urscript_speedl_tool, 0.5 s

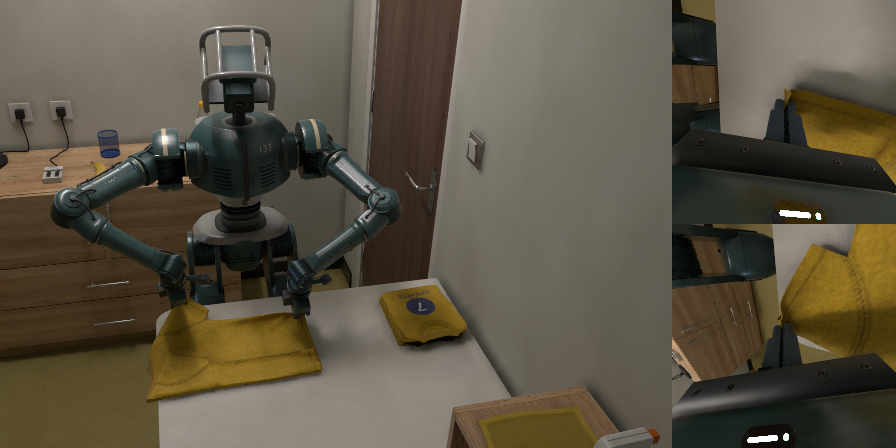R -425 1224 1591, -12 86 49, 37 49 -79, 2. L -74 1259 1585, -7 93 35, 23 36 -91, 3. Base. Camera 2077, 2 51 86, 100 -3 0

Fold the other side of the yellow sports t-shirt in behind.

speedl(in_tool([-0.004, -0.053, 0.032, 0.16, 0.03, 0.00]), a=5) # right
rq_move(255) # right
speedl(in_tool([-0.013, -0.055, 0.022, 0.13, 0.00, 0.00]), a=5) # left
rq_move(250) # left
set_base([0.000, 0.000, 0.000])
